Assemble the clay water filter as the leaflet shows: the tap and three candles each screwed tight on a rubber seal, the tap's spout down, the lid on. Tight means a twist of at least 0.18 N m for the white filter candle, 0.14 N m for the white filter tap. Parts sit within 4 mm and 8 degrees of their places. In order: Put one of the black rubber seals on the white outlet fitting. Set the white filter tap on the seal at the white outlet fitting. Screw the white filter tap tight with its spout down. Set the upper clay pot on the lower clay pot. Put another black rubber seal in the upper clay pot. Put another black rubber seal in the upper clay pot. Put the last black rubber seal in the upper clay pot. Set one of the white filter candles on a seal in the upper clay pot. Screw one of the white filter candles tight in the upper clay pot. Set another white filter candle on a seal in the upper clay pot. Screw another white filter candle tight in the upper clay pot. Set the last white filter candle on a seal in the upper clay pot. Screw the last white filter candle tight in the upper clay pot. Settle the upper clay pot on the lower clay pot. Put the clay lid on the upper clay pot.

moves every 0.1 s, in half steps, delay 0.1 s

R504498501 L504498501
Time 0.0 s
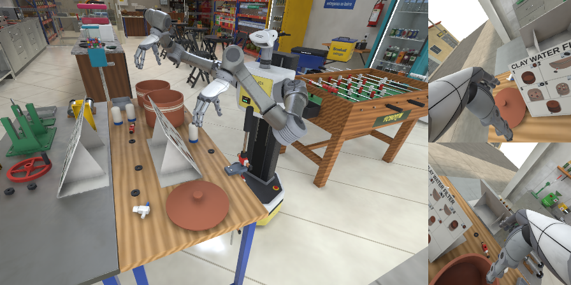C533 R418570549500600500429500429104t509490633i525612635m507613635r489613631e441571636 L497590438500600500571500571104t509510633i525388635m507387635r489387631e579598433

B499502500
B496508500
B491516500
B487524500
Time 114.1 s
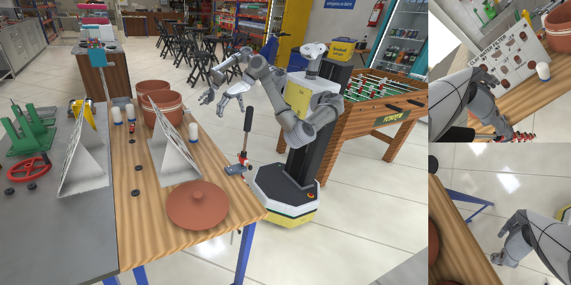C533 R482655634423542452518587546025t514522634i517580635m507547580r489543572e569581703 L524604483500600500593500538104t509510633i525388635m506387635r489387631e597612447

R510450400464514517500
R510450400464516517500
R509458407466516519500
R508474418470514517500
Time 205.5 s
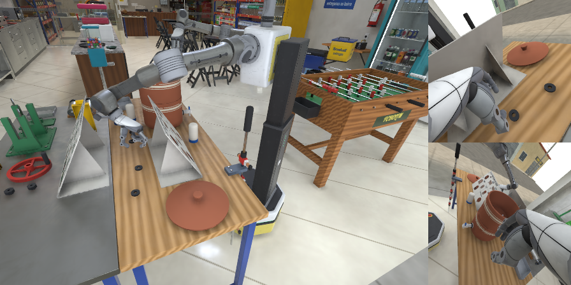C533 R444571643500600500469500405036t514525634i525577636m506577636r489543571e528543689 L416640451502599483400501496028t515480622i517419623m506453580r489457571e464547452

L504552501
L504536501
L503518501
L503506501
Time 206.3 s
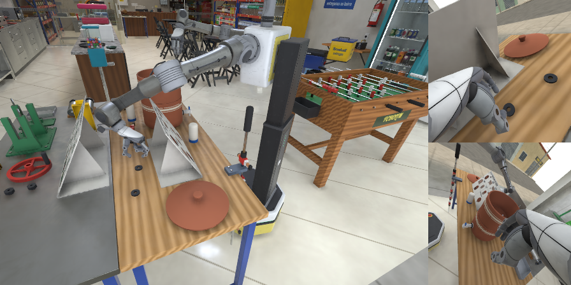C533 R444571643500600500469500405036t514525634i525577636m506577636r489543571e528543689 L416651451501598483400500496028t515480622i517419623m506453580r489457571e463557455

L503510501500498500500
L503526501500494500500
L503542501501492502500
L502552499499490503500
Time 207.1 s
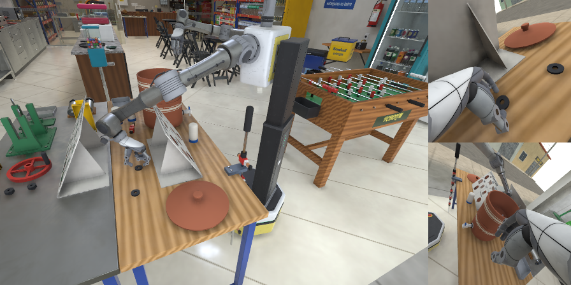C533 R444571643500600500469500405036t514525634i525577636m506577636r489543571e528543689 L416665451502598483401500489028t515480622i517419623m506453580r489457571e461568460

L504512501
L503508501
hold
hold
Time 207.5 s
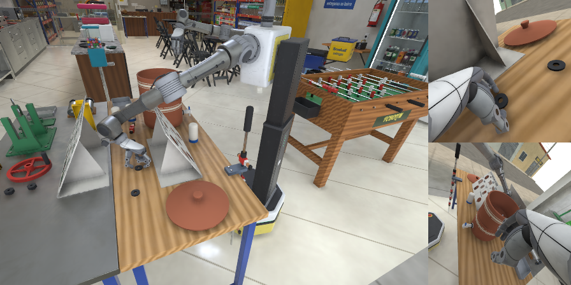C533 R445571643500600500469500405036t514525634i525577636m506577636r489543571e528543689 L416667451502598483401500489028t515480622i517418623m506453580r489457571e461570462

hold
Lt501497501i500503501
Lt501495501i500504501
hold
Lt501495500i501505500
Lt501495500i501505500
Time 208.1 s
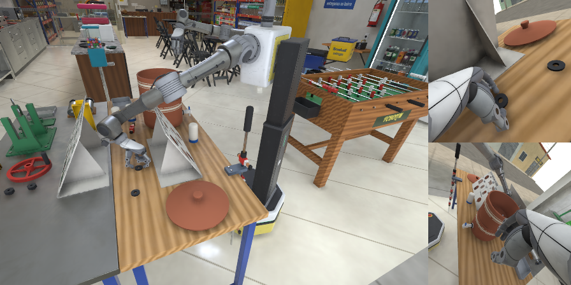C533 R445571643500600500469500405036t514525634i525577636m506577636r489543571e528543689 L416667451502598483401500489023t515476622i517421624m506453580r489457571e461571462

Li501505500
Lt501496500i500505500
Lt499500500i499500500
Lt500498499i500502499m501500499r500500499
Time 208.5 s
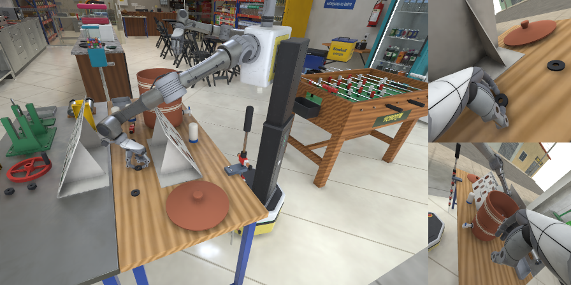C533 R444571643500600500470500405036t514525634i525577636m506577636r489543571e528543689 L416667451502598483401500489017t516473622i518425623m506453580r489457571e461571462

Lm501500497r500500497
Lt500497500
Li500502500m500500497r500500497
hold
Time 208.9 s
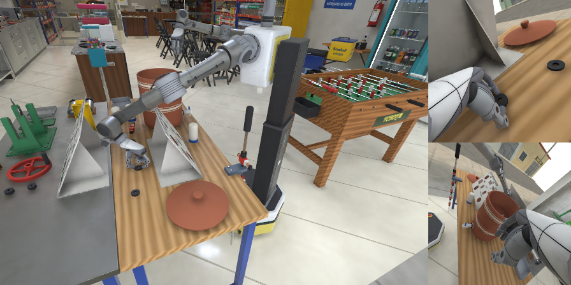C533 R444571643500600500469500405036t514525634i525577636m506577636r489543571e528543689 L416667451502598483401500489017t516472622i517425623m507453578r489456569e461571462

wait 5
L504498501
hold
L504496501t500498500m500500499r500499499
hold
L503494501
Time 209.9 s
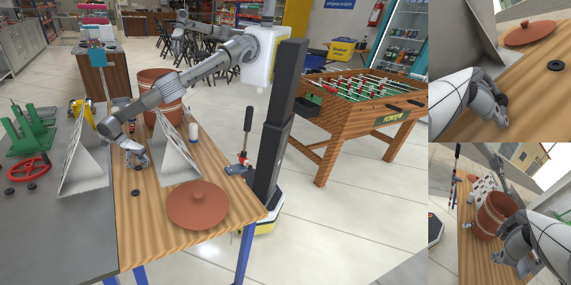C533 R444571643500600500469500405036t514525634i525577636m506577636r489543571e528543689 L416667451502598483401500489017t516472622i517425623m507453576r489456567e461570461

L503492501
L503490501t500498499
L504486501t500498499
L504482501t500498500i500502500
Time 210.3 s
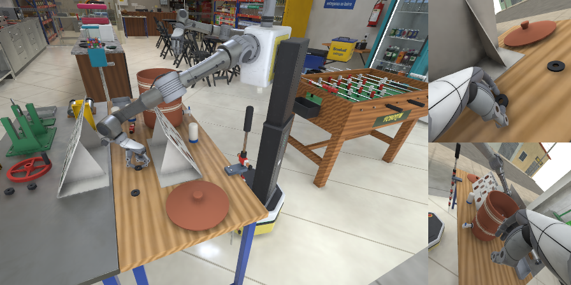C533 R444571643500600500469500405036t514525634i525577636m506577636r489543571e528543689 L416666451502598483401500489015t516471622i518427623m507453575r489456566e461570461

L504480501t500500501i500500501m500500505r500501505e496486499
L503478501t500497501i500503501
L503478501t501496500i501504500
L504482501t501495500i501505500
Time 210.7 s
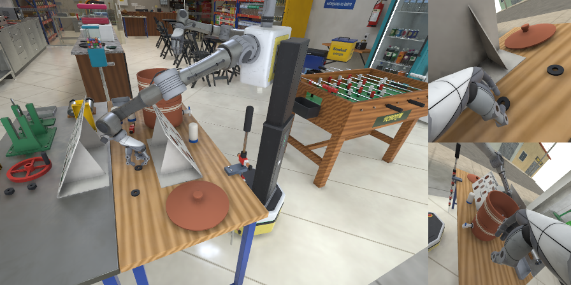C533 R444571643500600500469500405036t514525634i525577636m506577636r489543571e528543689 L416662451502598483401500489013t516470622i518428624m507453579r489457570e461566459

Lt501495500i501505500
Lt501495500i500505500
L503498501t501495500i500505500
L503496501t501495500i500505500
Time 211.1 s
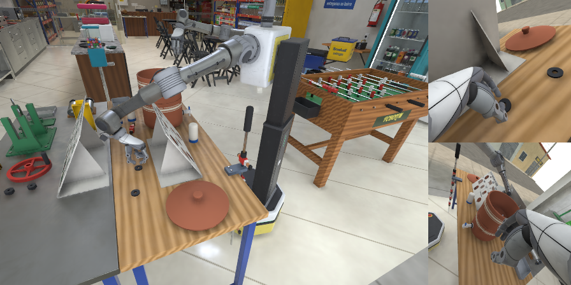C533 R444571643500600500469500405036t514525634i525577636m506577636r489543571e528543689 L416660451502598483401500489004t517464622i519434624m507453580r489457571e462564458

Lt501495500i501505500
Lt501495500i501505500
Lt500503500i500499500
Lt499507500i499494500
